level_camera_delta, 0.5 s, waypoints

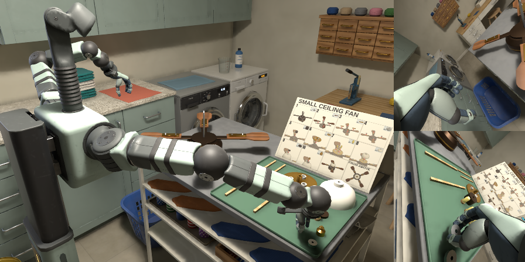R 315 662 717, 0 100 -1, 24 1 97, 19, tips 13 22 104, 18 53 106, 4 54 105, -10 48 102. L -360 429 1390, 0 100 0, -60 0 -80, 48, tips 13 -9 104, 17 -70 106, 4 -70 105, -10 -71 103. Base. Camera 712, -1 42 91, 100 1 0

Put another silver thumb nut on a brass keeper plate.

R424370600501446500485t501514497i499490497m500495498r500500500 L499500501500500500501t500500500i501500499m500499501r500500500 B500500500
